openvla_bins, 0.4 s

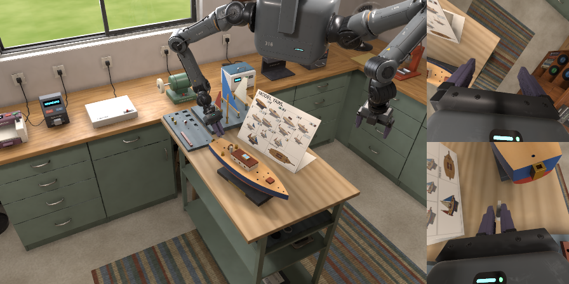R 40 -45 1937, 44 89 -10, -83 36 -42, 16. L 603 -50 1350, 20 57 80, 77 41 -49, 94. Base. Camera 1237, 0 -79 -61

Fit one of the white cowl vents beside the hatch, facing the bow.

144 128 111 147 175 126 38 128 128 128 128 128 128 255 128 128 128
